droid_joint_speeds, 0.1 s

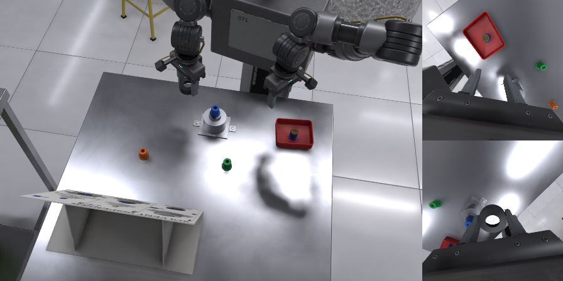R joints 143 18 -115 119 -59 41 -144, 413 -131 163, 0 0 -100, -42 -91 0, 53. L joints 138 25 -95 133 -69 41 -94, 347 144 168, 1 0 -100, 89 -45 1, 50. Torso joints 630. Camera 1204 272 1218, -51 -20 -84, -41 91 2

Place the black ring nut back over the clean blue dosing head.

[-0.10, -0.45, 0.12, -0.26, 0.18, -0.02, 0.01, 0.62, -0.02, -0.02, 0.00, 0.01, 0.01, -0.03, 0.03, 0.54, 0.010]
